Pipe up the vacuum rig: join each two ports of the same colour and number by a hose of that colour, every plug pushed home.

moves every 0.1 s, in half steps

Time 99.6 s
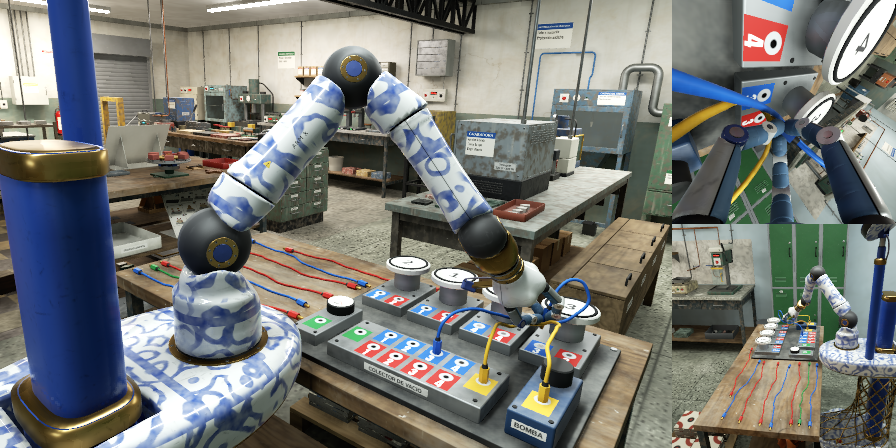C516 R598600458562570536560428536005t500493644i505505645m484503645e505495451

R515550507
R507530505
R504514503
hold
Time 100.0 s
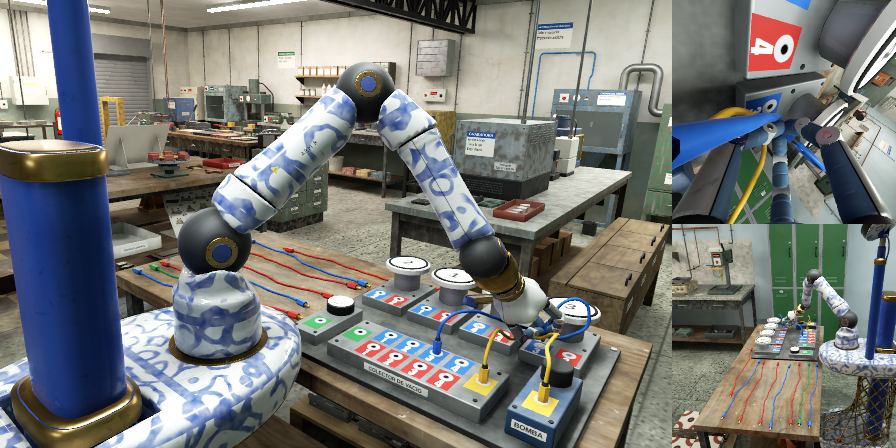C516 R600606458563569537559427535004t500493644i506504646m484503645e511501453

hold
hold
hold
hold
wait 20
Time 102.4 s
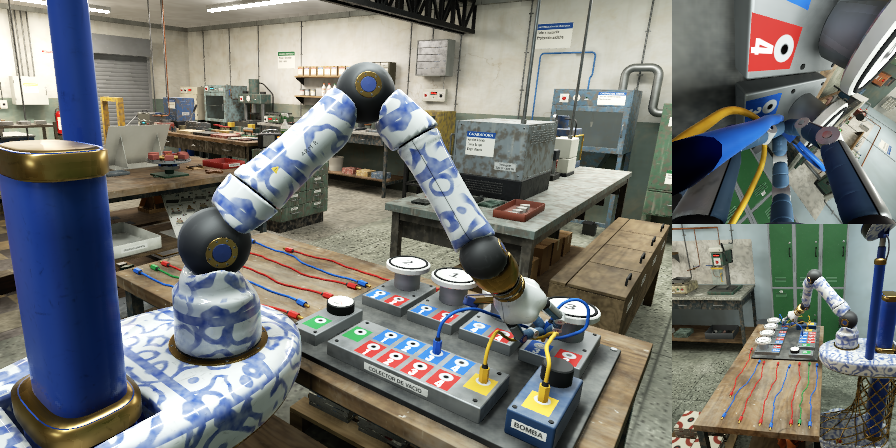C516 R600606458563569537559427535004t500493644i506504646m484503645e511501453

hold
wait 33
R499500504500498498500
R499502506501498494500
R499504508504500490500
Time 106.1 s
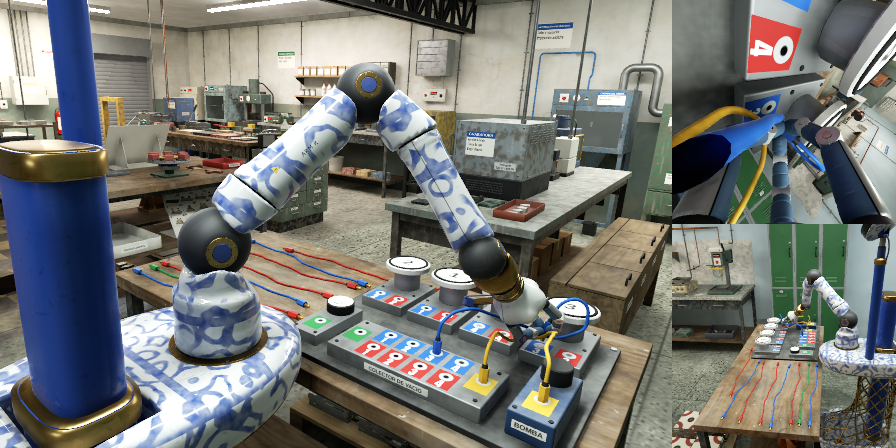C516 R599606459564567537557426535004t500493644i506504646m484503645e511501454

R497506506506500489500
R495508503506500487500
R496510501504500487500
R498510502504500490500
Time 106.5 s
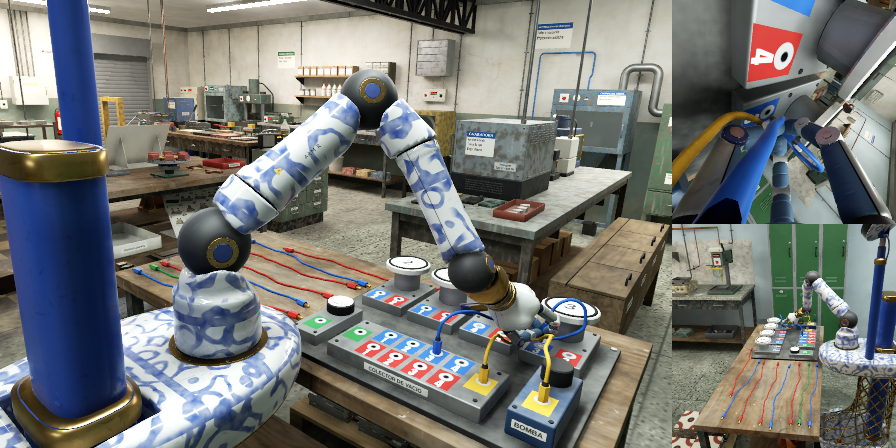C516 R599608460569560540551420532004t500493644i506504646m484503645e513504456

R500510502501500494500
R500510500
R500510500500500498500
R500510500
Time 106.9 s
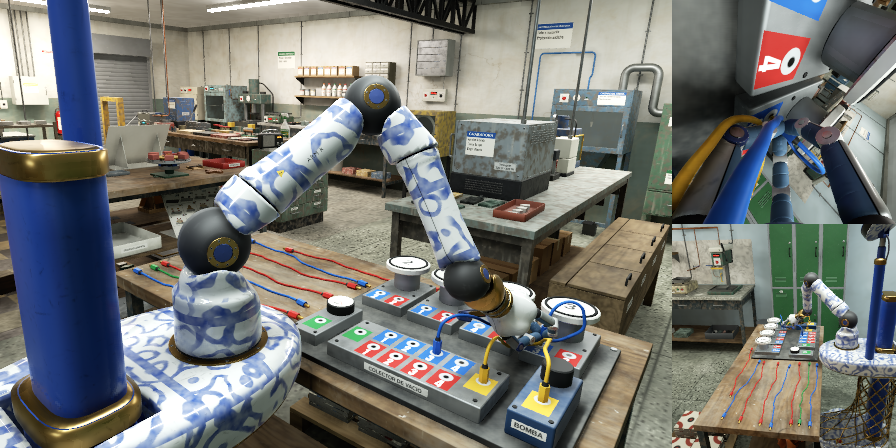C516 R599610460571558540549419532004t500493644i506504646m484503645e514506457

R500508502
hold
R500502500
hold
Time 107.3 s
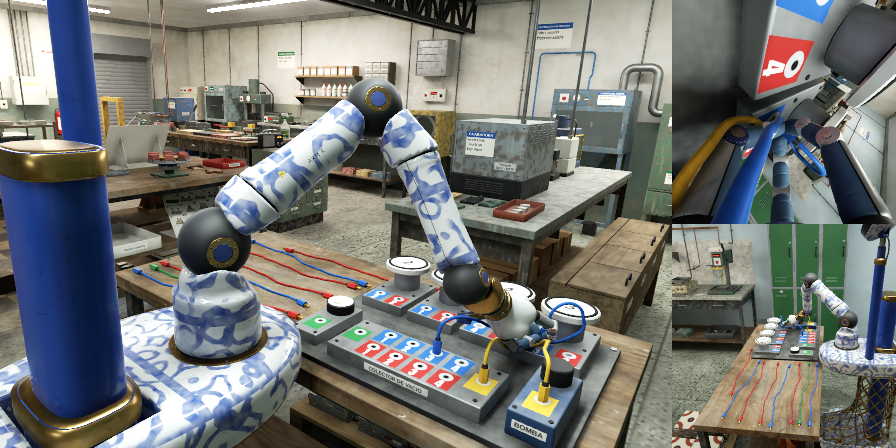C516 R599611460571558540548418532004t500493644i505504646m484503645e515507457

hold
hold
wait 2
R500504500
R500506500
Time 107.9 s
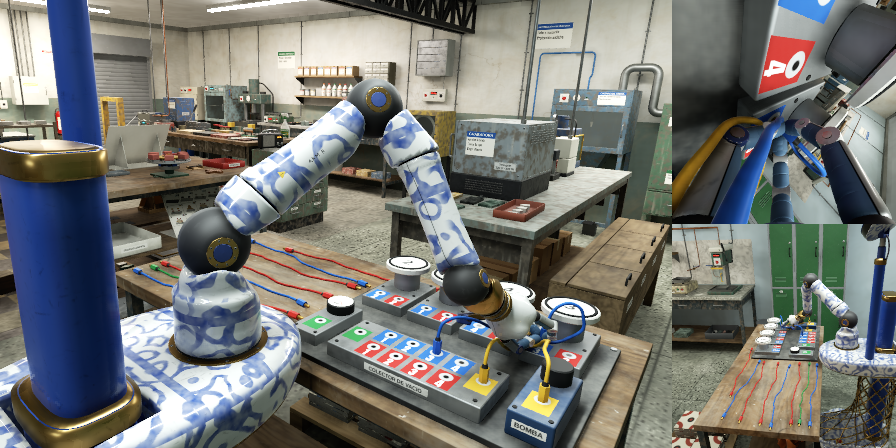C516 R599611460571558540548418532004t500494644i505505646m484503645e515507457

R500508500
R498508500
R498508500
R498510500
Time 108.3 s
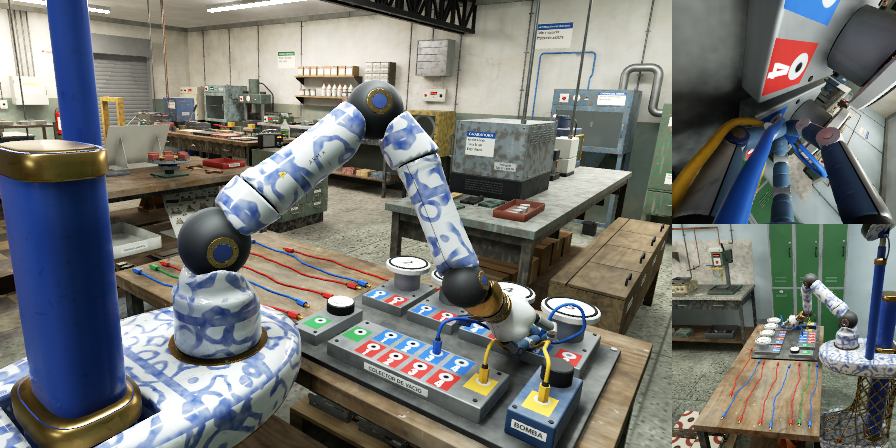C516 R599612460571557540548418532003t500495643i505506646m484504645e515507457

hold
Rm519494490
hold
hold
R500506502497500508500
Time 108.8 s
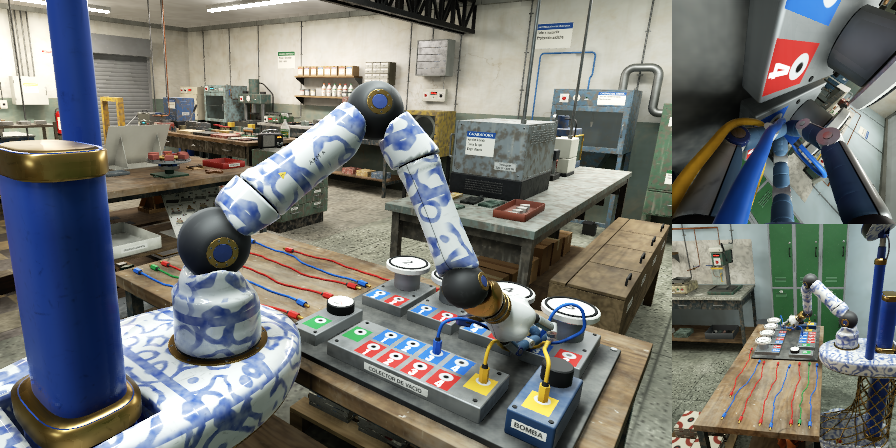C516 R599612460571557540548418532003t500496643i505506646m484504646e515508457

R500506502494500511500
R500504502494500513500
R500504502493500515500
R500504502493500515500
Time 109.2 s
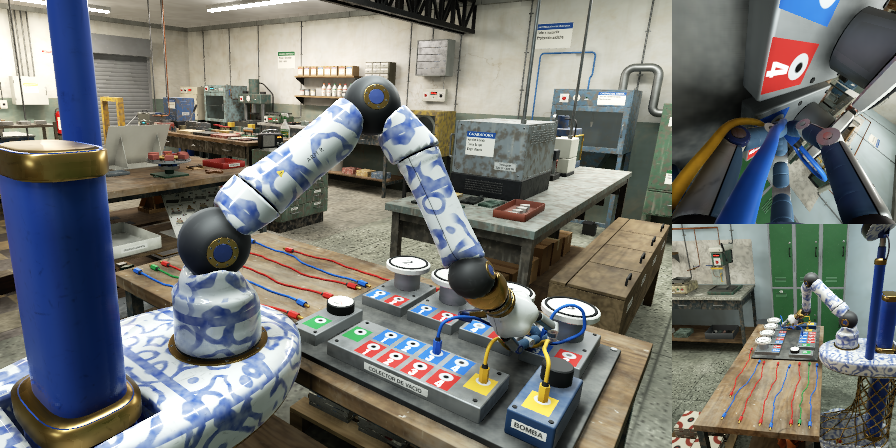C516 R599612460566565538555424535003t500496643i505507646m484504646e514505457

R500504502491500515500t500507496
R498506502491500515500
R498506502492500513500
Rt500507496
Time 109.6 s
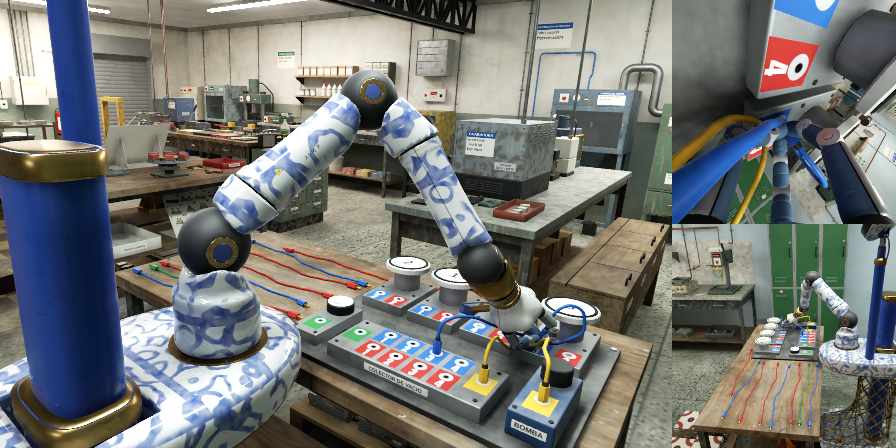C516 R599612460560572534561431539003t500497643i504507646m483504646e512503456

hold
Ri483486487
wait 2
R500500500500500500500
hold
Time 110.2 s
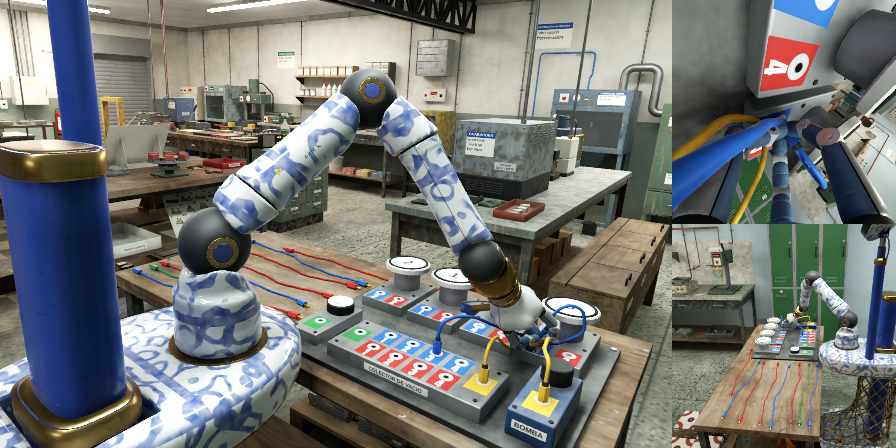C516 R599612460560573533561431539003t500497643i505506646m484503646e512503456

hold
hold
hold
R496502501
R494502501
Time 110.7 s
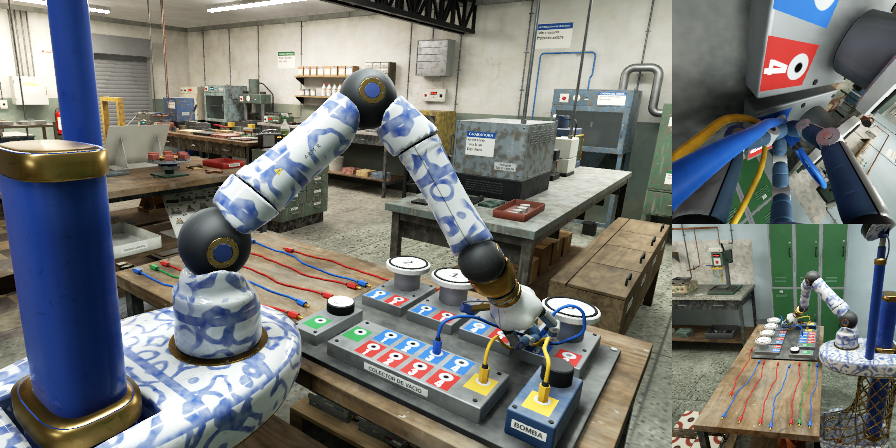C516 R598612460560572533561431539003t500497643i505506646m483503646e512503456

R494502501
R494504501
R494506501m520495489
hold
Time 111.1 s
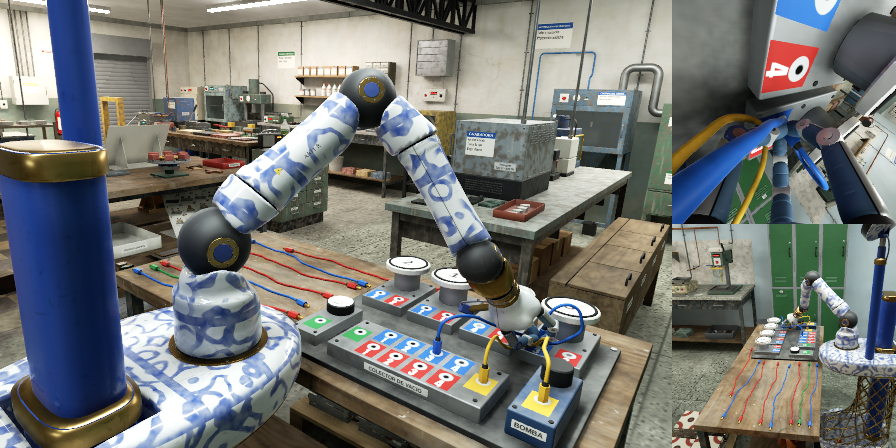C516 R598612460561572533561431539003t500497643i505507646m483504646e512503456

hold
R500500500500500500500
hold
hold
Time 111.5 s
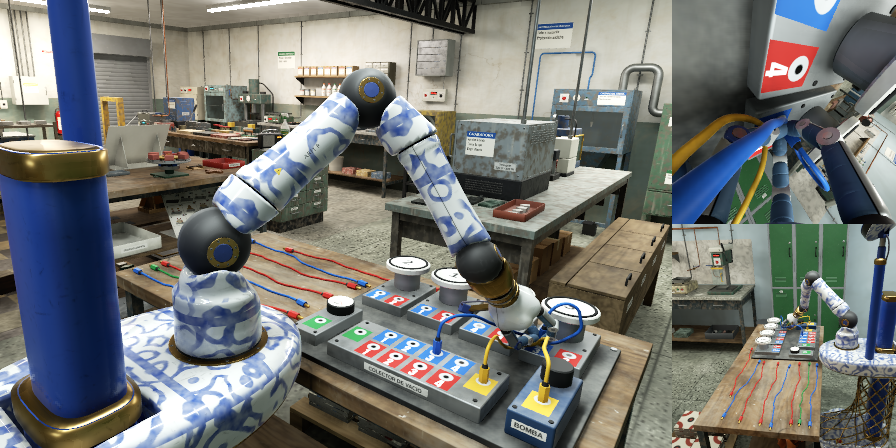C516 R598611460561572533561431539003t500497643i505506646m483503646e512503456

hold
hold
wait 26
Rm519493489
Rt500501499i490491492m514496493
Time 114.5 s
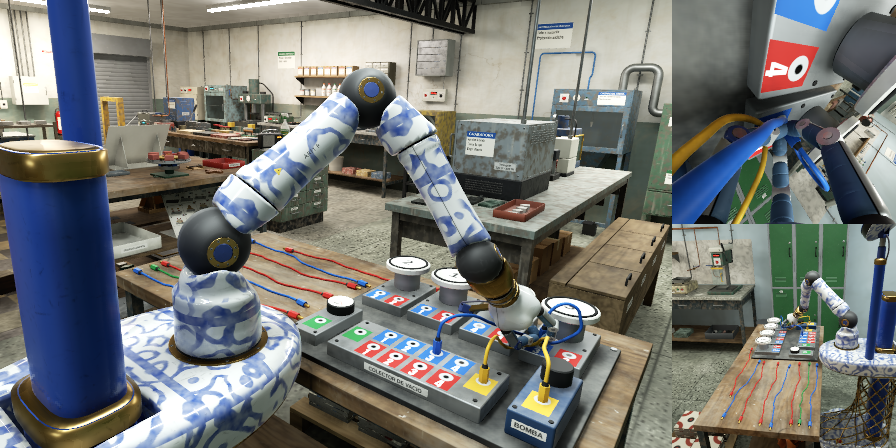C516 R598611460561572533561431539003t500497643i505506646m483503646e512503456

Rt500490502i503498498m504501498
Rt500483504i513504501m498505501
Rt500484503i514506501m496506501
Ri513506501m496507501
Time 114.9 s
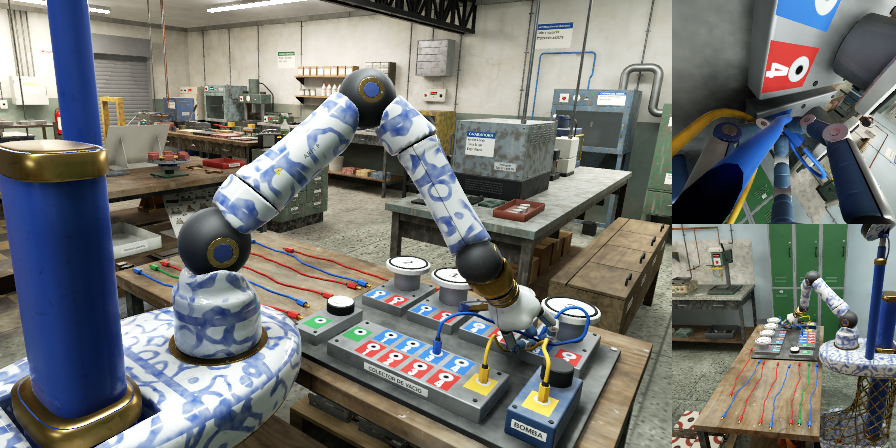C516 R598611460561572533561431539017t500485645i514508646m482507646e512503456

Rt500492502i507503501m498505501
Rt500492502i502501500m500502500
Rt500491503i499500500
R500502500499500504500t500490503
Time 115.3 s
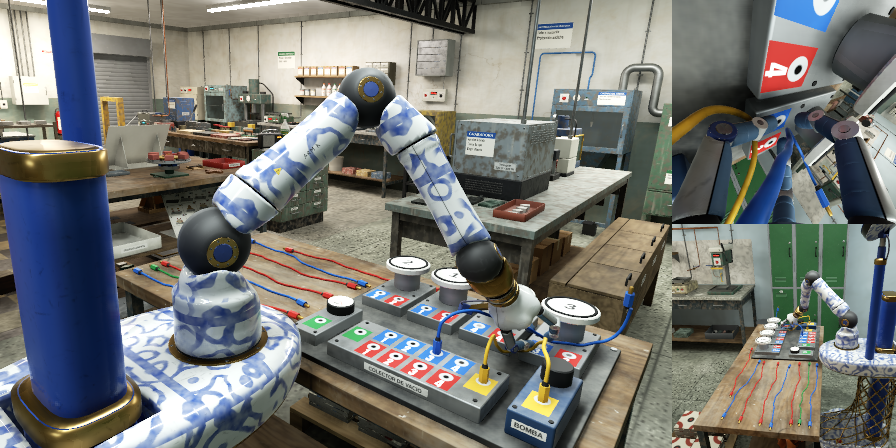C516 R598611460561572533561431539026t500483644i520511646m481511647e512503456

R500502500497500508500t500489504
R500502500494500511500t500489504
R500502500494500511500t500489504
R500504502494500513500t500488504
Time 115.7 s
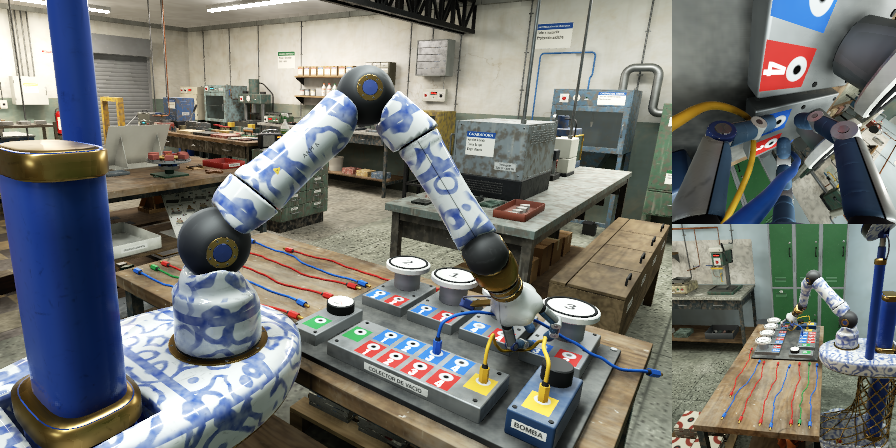C516 R598611460556577531565436541026t500481645i519511646m481511646e511502455

R502502500491500515500t500488504m501500500
R508496501488500522500t500487504
R512490498485500530500t500487504
R516486499480502537500t500489504m500501501
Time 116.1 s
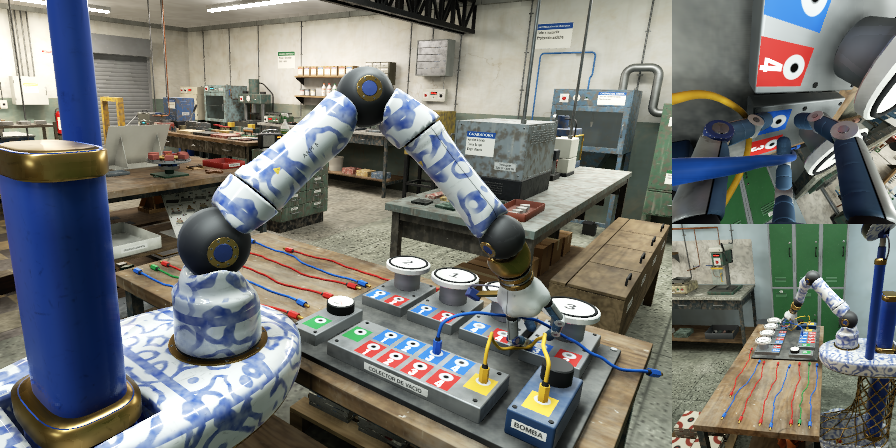C516 R599610460543587525574450546029t500475647i519511646m482510646e511503458

R516484499475502541500t500493503
R516480503475502541500t500500501
R512480502477502539500t500504499
R508484501483500532500t500506498m499501500
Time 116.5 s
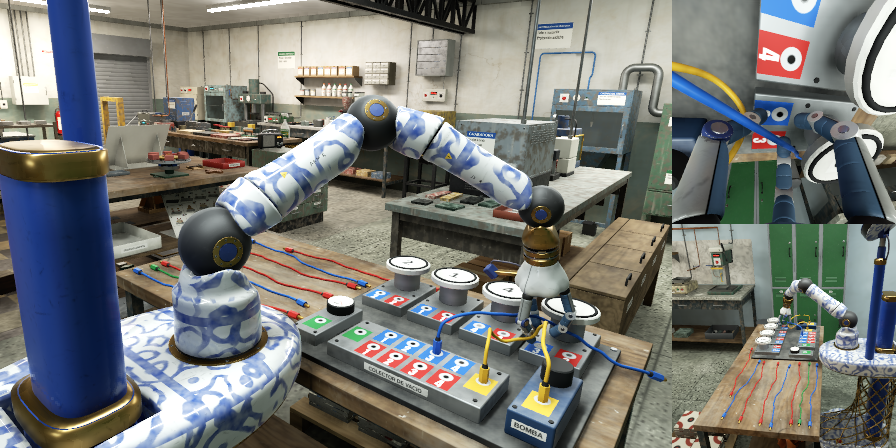C516 R601606460516598510584481550032t500470650i519511646m482510647e516515467

R504488501486500522500t500506498
R502492500492500511500t500505498m499502500
R500496502t500504499
Rt500503499
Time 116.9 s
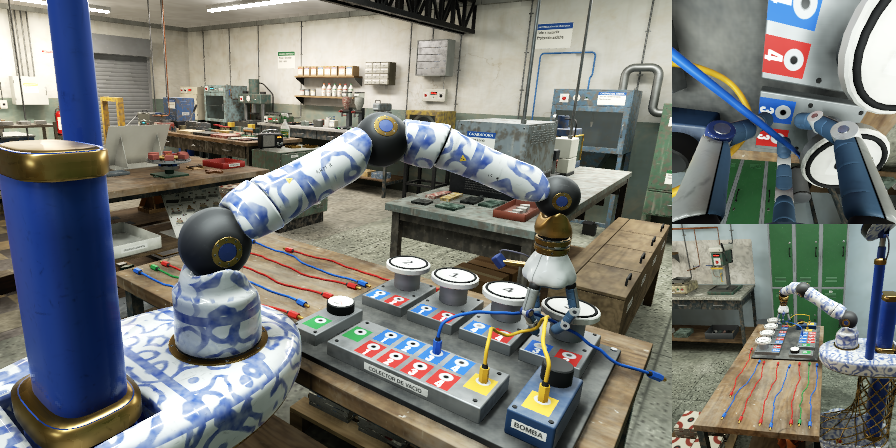C516 R601605460506600503586493551028t500478647i519511646m481511647e519520468

hold
hold
R500506498
R503510496t500503500i498499501m502498500
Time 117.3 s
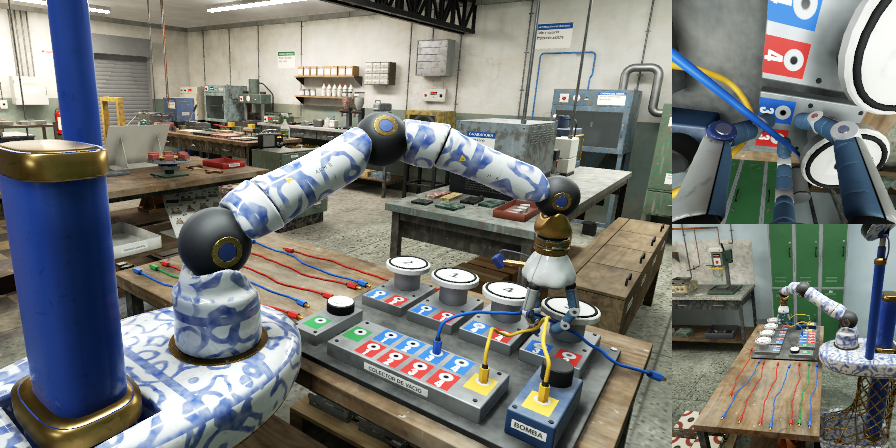C516 R601605460506600503586493551027t500479647i519511646m481511647e520520468

R503512494t500505500i497498501m505497500
R503512494t500505500i496498500
R501510496t500505500i495497500m505497500
R501506496t500505500i495497500m505497500
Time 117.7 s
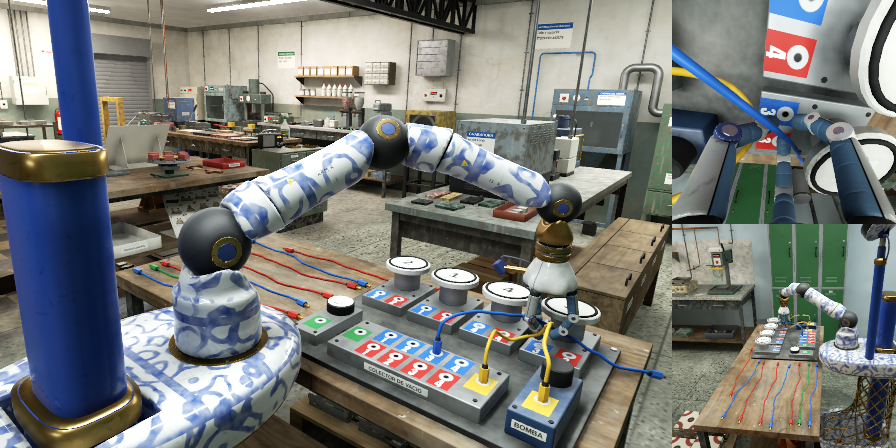C516 R602608459506600503586493551016t500485646i515509647m486508647e520522467

Rt500504500i495497500m505497500
Rt500504500i495497499m505497499
Rt500504500i495497499m505497499
Rt500504500i495497500m505498500
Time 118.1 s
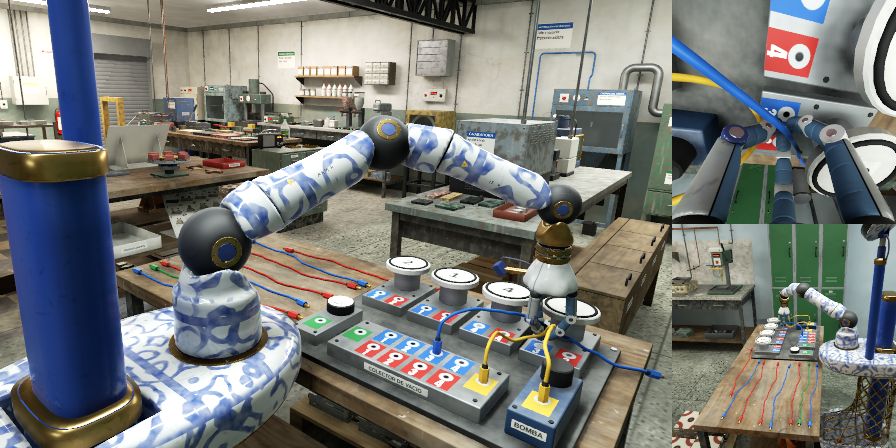C516 R602608459506600503586493551004t500491646i509506646m492504646e521522467

Rt500504500m504498500
Rt500505500i496497500m505498500
Rt500506499i495497499m506497499
Rt500507499i494496499m506496499
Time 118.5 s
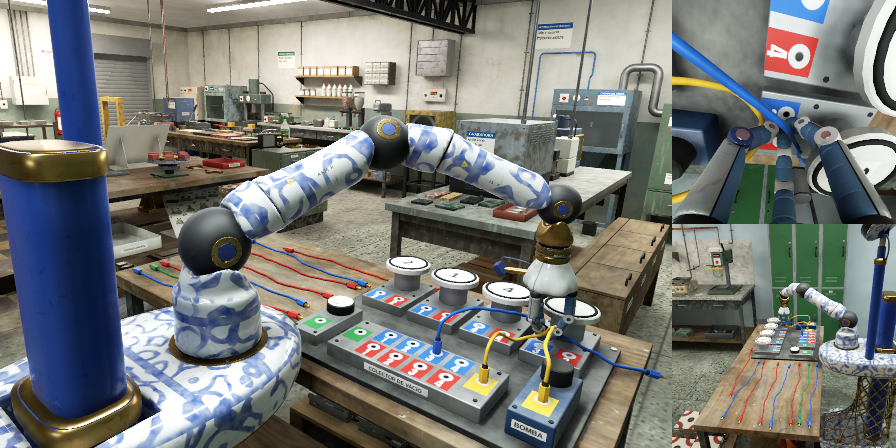C516 R602608459506600503586493551000t500493648i507504648m494504648e521522467

R505496497502502500500i493496499m506496499
R508492491t500506497i494496496m507495496
R515486484t500511495i488493493m512492493
R519478481500500498500t500514492i484490489m517490489
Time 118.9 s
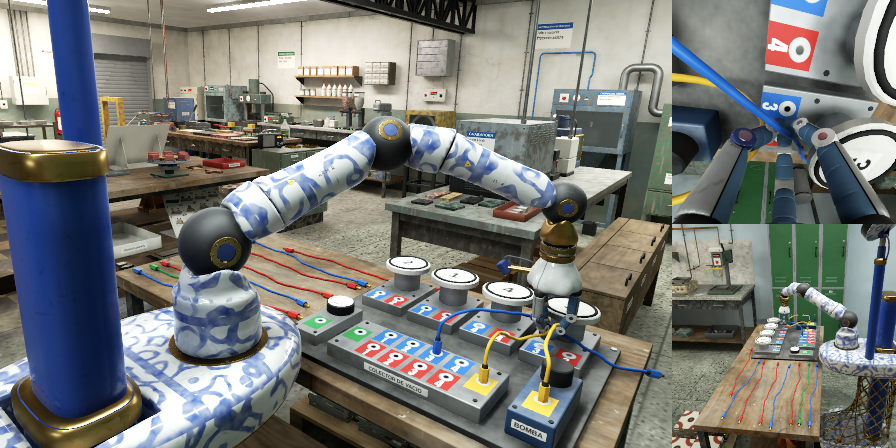C516 R603606457506600504586493550000t500494649i506504648m495504649e522522465

R527468472503502496500m517490489
R531458469
R536450467503500494500t500514493
R535444471506500491500
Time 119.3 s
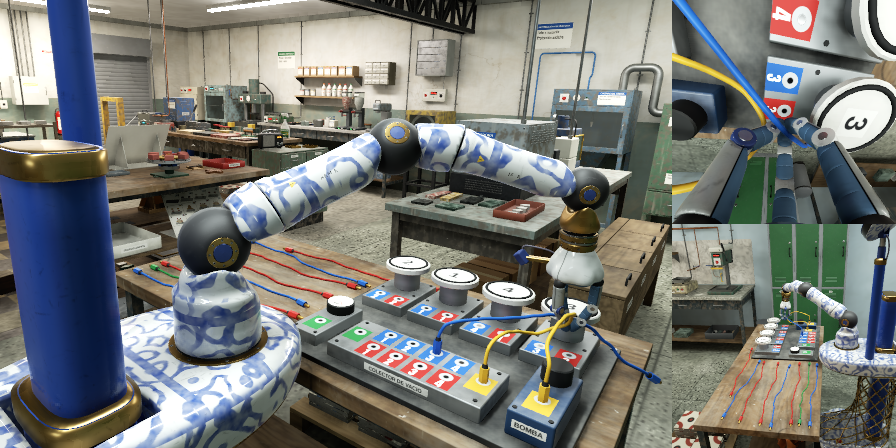C516 R610598451509599505586490549000t500494648i506504648m495504649e525522459

R532436479509500485500
R529432486509498483500e493474483
R525430496511498482500e488470488
R519430505511496482500
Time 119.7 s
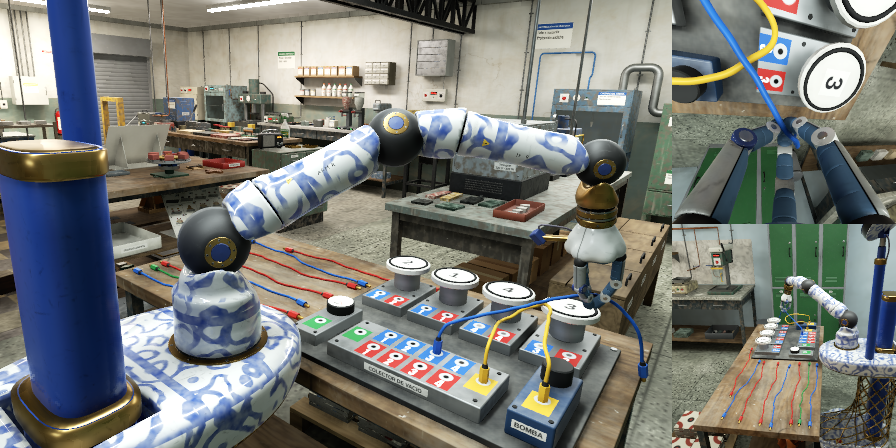C516 R616584448519597512584477549000t500494649i507503648m495504649e523517454

R512432512511494482500
R507438519511492484500
R503456519508494487500
R502472512505496493500
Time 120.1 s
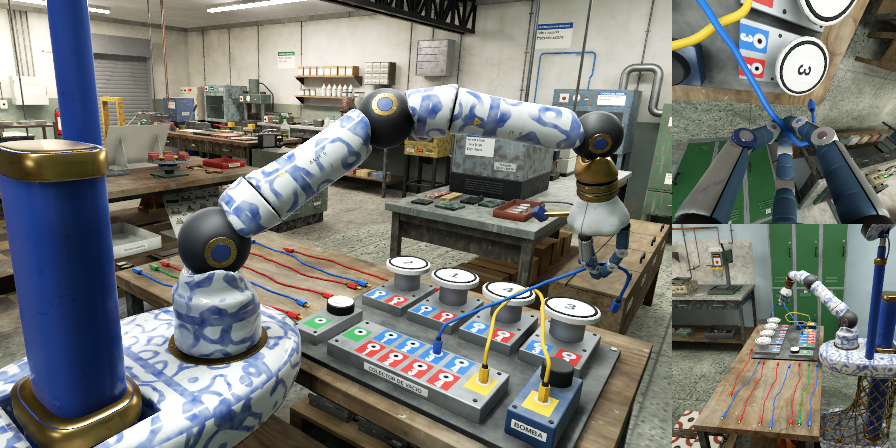C516 R618572451530593520578464551000t500494649i507502648m496504649e519510453

R501486508503498496500
hold
R500500502
hold
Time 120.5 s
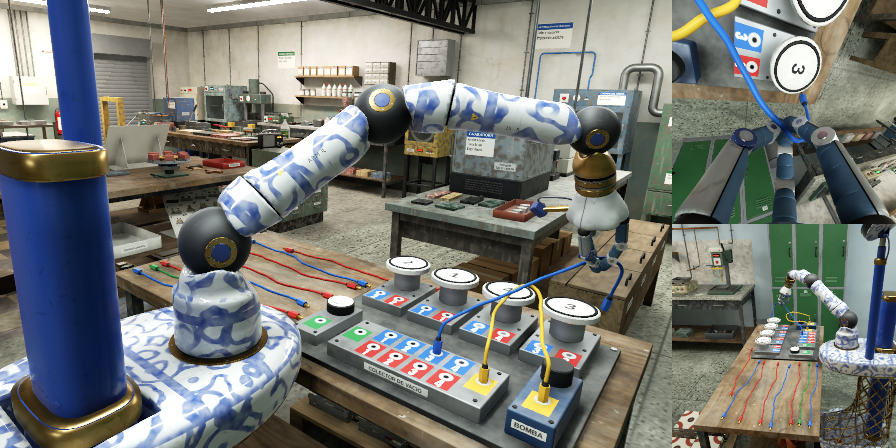C516 R618570452531593521577463551000t500494649i507502649m496504649e518509453

hold
hold
hold
hold
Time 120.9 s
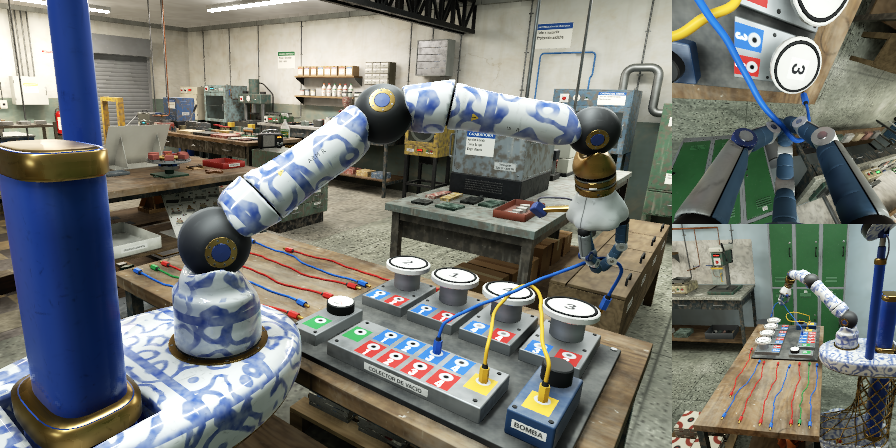C516 R618570452531593521577463551000t500494649i507502649m496504649e518509453

hold
hold
hold
hold
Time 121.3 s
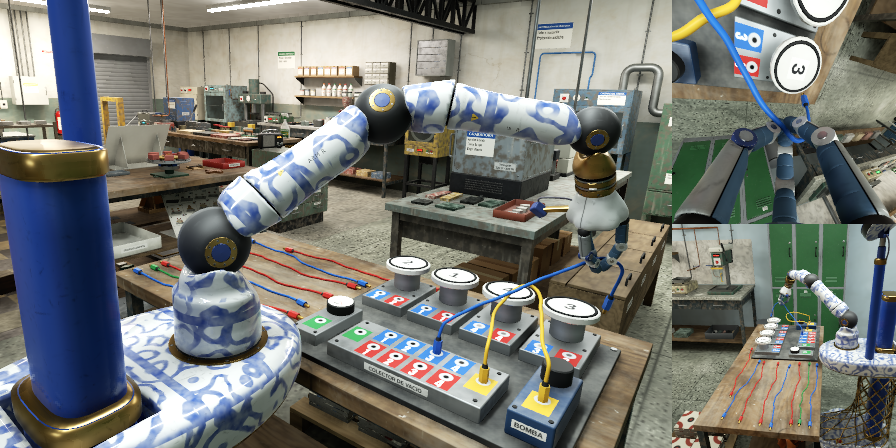C516 R618570452531593521577463551000t500494649i507502649m496504649e518509453

hold
hold
hold
hold
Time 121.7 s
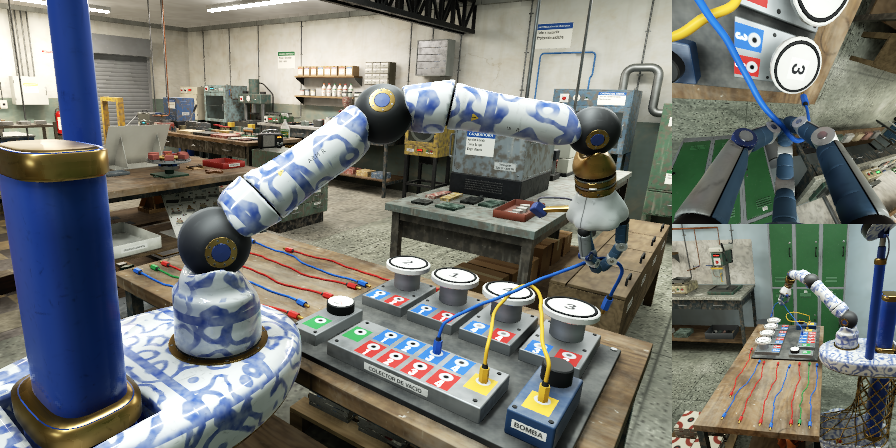C516 R618570452531593521577463551000t500494649i507502649m496504649e518509453

hold
hold
hold
hold
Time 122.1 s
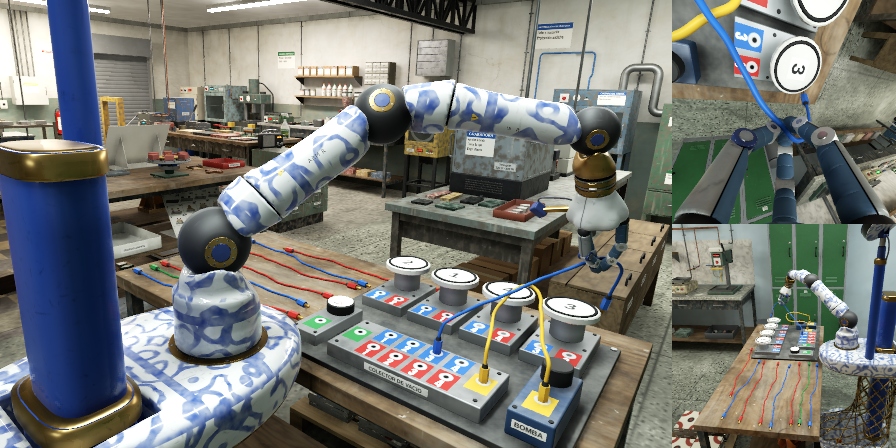C516 R618570452531593521577463551000t500494649i507502649m496504649e518509453

hold
hold
hold
hold
